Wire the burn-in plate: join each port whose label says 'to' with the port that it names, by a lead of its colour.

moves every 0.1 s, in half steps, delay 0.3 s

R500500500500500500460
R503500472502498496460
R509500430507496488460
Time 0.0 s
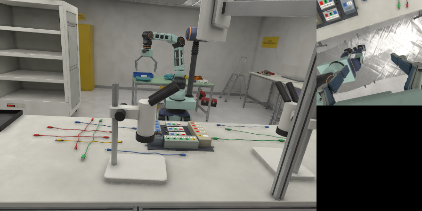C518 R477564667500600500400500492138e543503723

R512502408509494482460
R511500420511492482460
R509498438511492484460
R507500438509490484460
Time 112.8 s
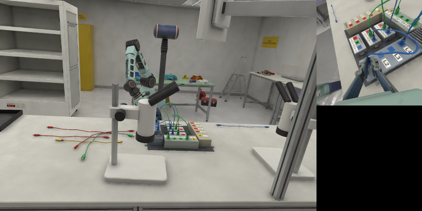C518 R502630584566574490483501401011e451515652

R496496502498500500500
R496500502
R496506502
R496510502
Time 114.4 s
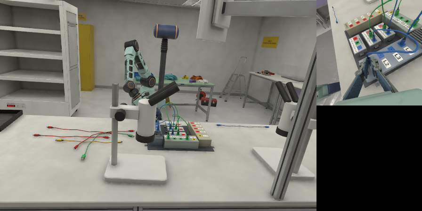C518 R502631584568573489484500401011e448517651

hold
R496502502500500504513
hold
R498500502502500502500
hold
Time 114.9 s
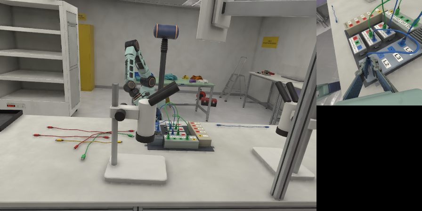C518 R502631584567573489484500401011e449516651

hold
hold
hold
R482468503501500512500
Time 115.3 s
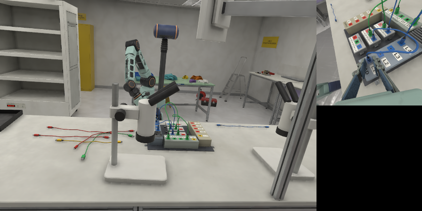C518 R502631584566575489484500401024e450516651

R468436506504500526500
R478422505507500543500
R494426500510498557512
R501426492512498565500
R497424490512500563500
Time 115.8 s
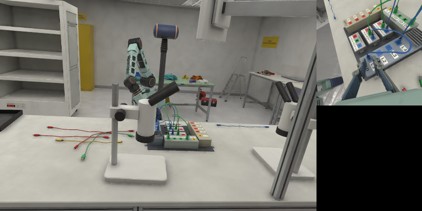C518 R499626585561579490483500401024e457510657

R483410483509504547500
R469400478506510528500
R448406468503516514500
R433430459502522504500
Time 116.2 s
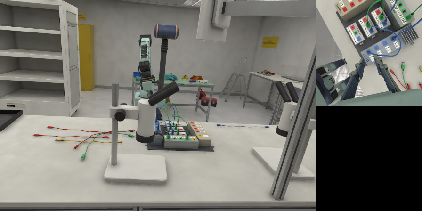C518 R497608584519598497484500401036e474504664

R415470448500532498500
R410506444498536496500
R402524441496540494500
R404526444493540489500
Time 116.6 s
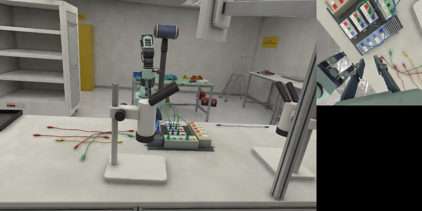C518 R487588578505600498472500404036e475504664

R403526446487540485500
R405526448483538481500
R407528450481538481500
R409528448479538483500
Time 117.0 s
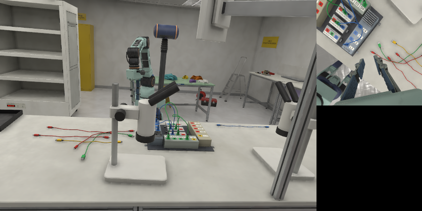C518 R467591566510599494446501416036e468508655

R407528448477540484500
R407528450477540484500
R411528450477540486500
R411528448475540490500
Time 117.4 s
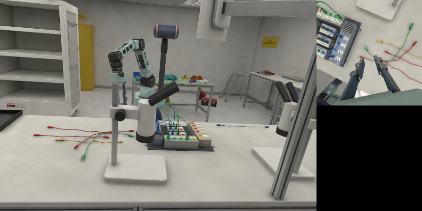C518 R447597554520595477424501435036e458513651

R411528448472540492500
R411528450472540492500
R411530448472540494500
R413530448472538498500
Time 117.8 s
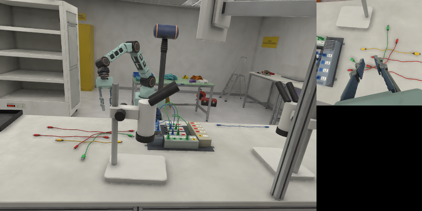C518 R427603543520587456409501460036e449518649

R415528448472538500500
R413528446472536500500
R412530444476530500500
R410532444480524503500
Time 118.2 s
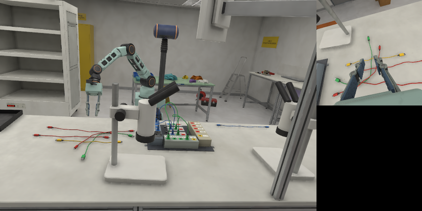C518 R408609531508576435401500488036e440524647

R419528449486514503500
R433522455492508503500
R464510474
R491504489
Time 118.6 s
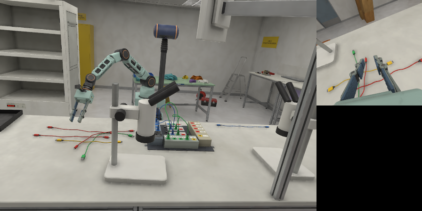C518 R388615519492563423401501510036e429535643

hold
hold
hold
R502498498
